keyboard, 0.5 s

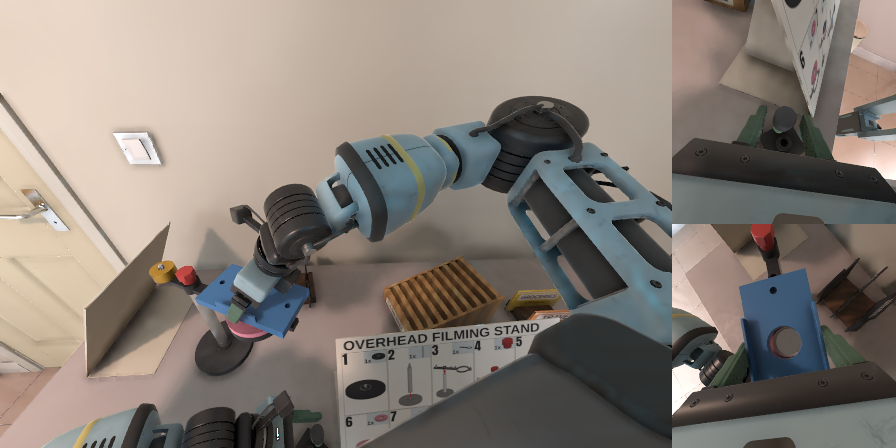R -149 337 261, -49 86 16, 35 3 94, 93. L -37 591 120, 72 67 19, 25 0 -97, 47. Base. Head -21 35. Camera 654, 0 58 82, 100 0 0

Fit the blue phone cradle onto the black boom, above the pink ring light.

R> f5 w1 x10
